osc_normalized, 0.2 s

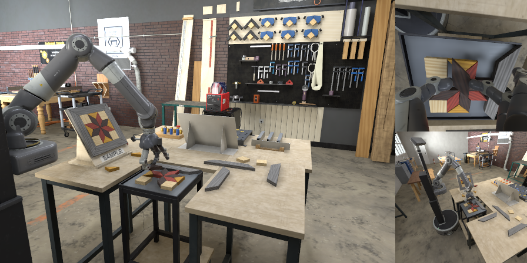R 441 -370 63, 6 -1 -100, 100 4 5, 32, tips 0 -29 158, 30 115 165, 0 26 161, -30 115 165. Base. Camera -595 -1055 543, 90 38 -24, 39 -92 1

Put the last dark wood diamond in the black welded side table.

[-0.082, -0.064, -0.079, 0.007, 0.009, -0.034, 0.63, 0.000, 0.000, 0.000, 0.000, 0.000, 0.000, 0.000, 0.000, 0.000, 0.000, 0.000, 0.000, 0.000, 0.000, 0.000]
